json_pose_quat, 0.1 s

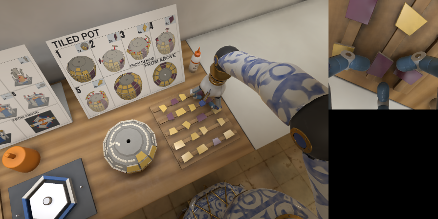R 585 -39 22, 0 -1 -100, 100 2 0, 41, tips 0 -28 132, 24 14 132, -25 14 133. Base. Camera 355 304 713, 34 -22 -91, -44 -90 5
{"arm": {"position": [0.585, -0.039, 0.022], "rotation": [0.005, 0.698, 0.716, -0.004], "gripper": 0.041, "thumb": [0.000, -0.028, 0.132], "index": [0.024, 0.014, 0.132], "middle": [-0.025, 0.014, 0.133]}, "base": [0.000, 0.000, 0.000]}

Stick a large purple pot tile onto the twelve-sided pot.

{"arm": {"position": [0.585, -0.039, 0.016], "rotation": [0.006, 0.698, 0.716, -0.004], "gripper": 0.040, "thumb": [0.000, -0.029, 0.132], "index": [0.024, 0.015, 0.132], "middle": [-0.025, 0.014, 0.132]}}
